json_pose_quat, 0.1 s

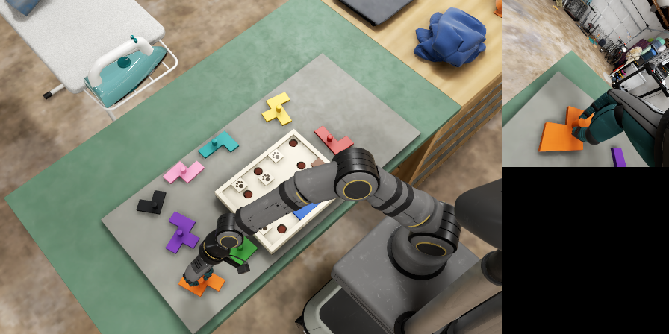R 376 451 37, 0 0 -100, 22 98 0, 6, tips 13 25 104, 13 51 106, 5 37 62. Base. Camera 4 559 1323, 36 -29 -89, -66 -75 -3
{"arm": {"position": [0.376, 0.451, 0.037], "rotation": [0.001, 0.111, 0.994, 0.000], "gripper": 0.006, "thumb": [0.013, 0.025, 0.104], "index": [0.013, 0.051, 0.106], "middle": [0.005, 0.037, 0.062]}, "base": [0.000, 0.000, 0.000]}

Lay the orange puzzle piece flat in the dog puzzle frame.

{"arm": {"position": [0.377, 0.451, 0.037], "gripper": 0.000, "thumb": [0.013, 0.033, 0.102], "index": [0.015, 0.041, 0.102], "middle": [0.005, 0.037, 0.060]}}
